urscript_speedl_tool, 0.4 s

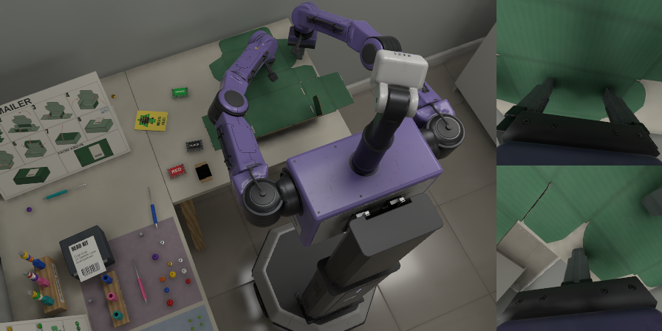R 192 1509 1104, 1 100 0, -98 1 17, 0. L 28 1503 1042, -10 96 26, -93 0 -36, 94. Base. Camera 2321, 0 91 40, 100 0 0

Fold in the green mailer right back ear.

speedl(in_tool([0.002, 0.007, -0.034, 0.00, 0.00, 0.00]), a=5) # right
rq_move(255) # right
speedl(in_tool([0.000, 0.000, 0.000, 0.00, 0.00, 0.00]), a=5) # left
rq_move(0) # left
set_base([0.000, 0.000, 0.000])
